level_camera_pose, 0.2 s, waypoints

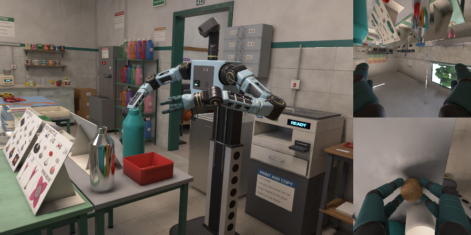R -304 553 1804, 0 100 0, 77 0 63, 29, tips 19 -23 131, 19 22 131, -19 23 131, -19 -23 131. L -41 181 1215, -96 24 17, -17 1 -99, 112, tips 19 85 119, 19 -86 119, -19 -86 119, -19 86 119. Base. Camera 590, 1 19 98, 100 -5 0
R424638701500600500577500563029t500500500i500500500m500500500r500500500 L490545554404524517483501401112t500500500i500500500m500500500r500500500 B500500500

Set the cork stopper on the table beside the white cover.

R424636701500600500577500563069t499482500i500521500m500520500r500481500 L486554568406524522477501403112t500502499
